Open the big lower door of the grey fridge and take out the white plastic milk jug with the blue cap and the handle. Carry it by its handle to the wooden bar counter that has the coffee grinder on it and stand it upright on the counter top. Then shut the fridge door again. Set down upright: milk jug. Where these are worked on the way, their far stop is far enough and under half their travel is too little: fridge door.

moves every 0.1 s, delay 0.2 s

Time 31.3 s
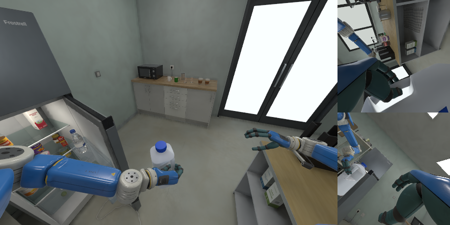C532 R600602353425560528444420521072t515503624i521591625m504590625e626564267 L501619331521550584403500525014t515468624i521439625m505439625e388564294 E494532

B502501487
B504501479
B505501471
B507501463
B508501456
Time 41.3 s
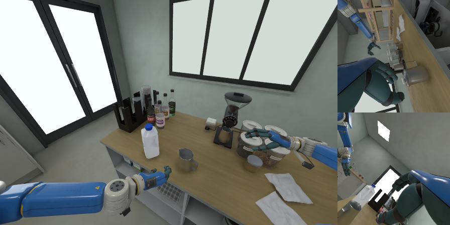C532 R601601353425560528444420521072t515503624i521591625m504590625e628564266 L487625331509557582401514501034t515478624i521429625m504429625e380578278 E494532

hold
B499500503
B498500510
B497499518
B496498526
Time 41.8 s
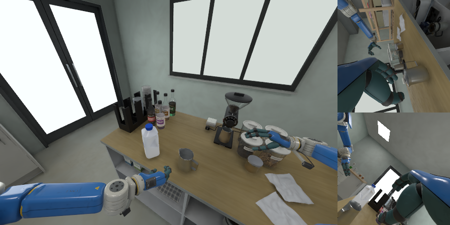C532 R601601353425560528444420521072t515503624i521591625m504590625e628564266 L487625331510557581401515501034t515478624i521429625m504429625e379578277 E494532

B495498533
B494498540
B493498547
B491497554
B490497560
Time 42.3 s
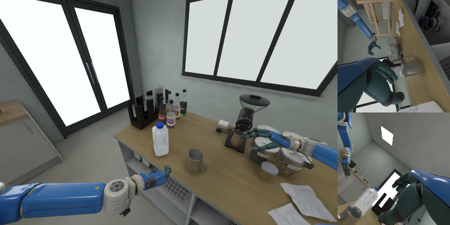C532 R601601353425560528444420521072t515503624i521591625m504590625e629564264 L487625331510557581401514501034t515478624i521429625m504429625e380578280 E494532

B489497565
B489496570
B488496575
B488495579
B487496581
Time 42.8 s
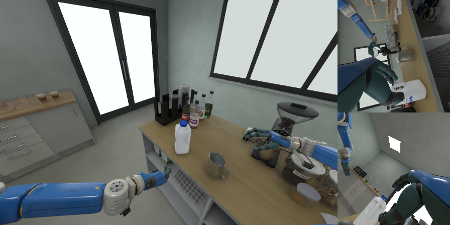C532 R601601353425560528444420521072t515503624i521591625m504590625e629564263 L487625331510557581401515501034t515478624i521429625m504429625e381578282 E494532

B486495585
B486495585
B487495586
B487495588
B486495587
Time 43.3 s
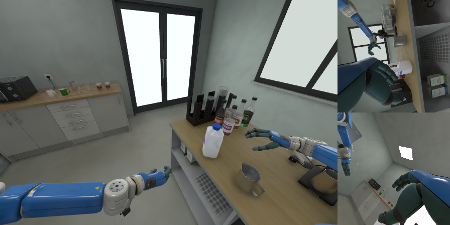C532 R602601353425560528444420521072t515503624i521591625m504590625e628564266 L488625331510557581401515501034t515478624i521429625m504429625e380578278 E494532

B486495587
B487496584
B487496582
B487496578
B488496576
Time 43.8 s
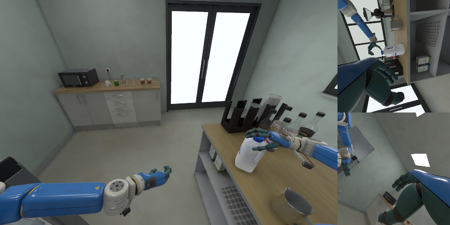C532 R601601353425560528444420521072t515503624i521591625m504590625e629564263 L487625331510557581401515501034t515478624i521429625m504429625e381578282 E494532

B489496571
B490496566
B490496561
B491497554
B492498548
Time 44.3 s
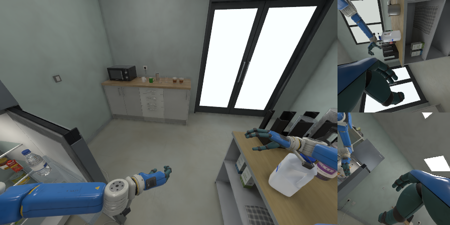C532 R602601353425560528444420521072t515503624i521591625m504590625e629564266 L488625331510557581401515501034t515478624i521429625m504429625e380578278 E494532

B493498542
B495498535
B496499527
B497500519
B498500511
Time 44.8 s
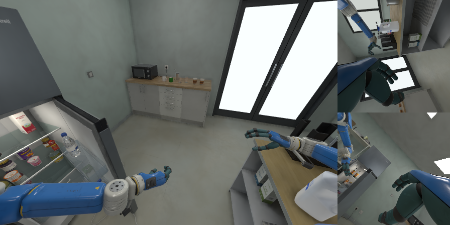C532 R602601353425560528444420521072t515503624i521591625m504590625e628564266 L488625331510557582401515501034t515478624i521429625m504429625e380579278 E494532

B500500506
B502502510
B504505521
B506510536
B508513549
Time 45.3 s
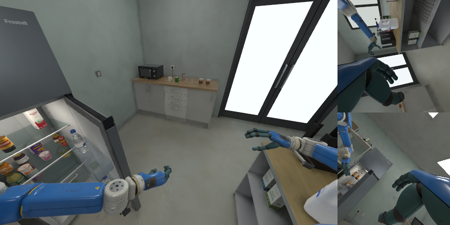C532 R601602353425560528444420521072t515503624i521591625m504590625e627564266 L487625331509557582401514501034t515478624i521429625m504429625e378578278 E494532

B510516560
B512518568
B512520574
B512521576
B512520577
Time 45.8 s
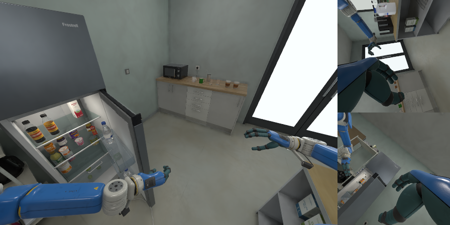C532 R601601353425560528444420521072t515503624i521591625m504590625e628564265 L486625331510557581401515501034t515478624i521429625m504429625e378578277 E494532

B512519573
B511517568
B510515557
B508512547
B506509534
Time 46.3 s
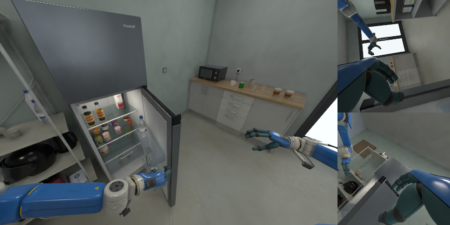C532 R602601353425560528444420521072t515503624i521591625m504590625e631564262 L488625330510557581401515501034t515478624i521429625m504429625e382578279 E494532

B503505520
B504502507
B510503503
B523506504
B535510507
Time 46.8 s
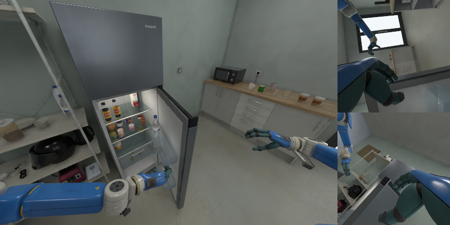C532 R602601353425560528443420521072t515503624i521591625m504590625e630564266 L488625331510557582401515502034t515478624i521429625m504429625e381579278 E494532

B547514509
B555517512
B560518513
B563518514
B562518513
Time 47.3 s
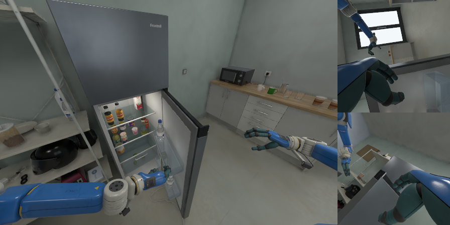C532 R600602353425560528444420521072t515503624i521591625m504590625e628564262 L486625331509557581401514501034t515478624i521429625m504429625e379578275 E494532

B558516513
B551514511
B542511509
B531509507
B519505505
